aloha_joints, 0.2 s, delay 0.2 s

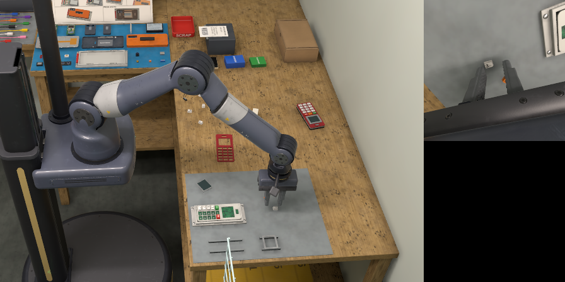R joints 22 62 60 0 58 72, 593 -214 37, -1 0 -100, -100 6 1, 30. Torso joints 535. Base. Camera 223 -1339 1410, 11 71 -70, 99 -11 4
[0.382, 1.082, 1.051, -0.001, 1.018, 1.252, 0.27, 0.535, 0.000, 0.000, 0.000]

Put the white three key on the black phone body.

[0.378, 1.112, 1.003, 0.004, 1.033, 1.329, 0.27, 0.535, 0.000, 0.000, 0.000]
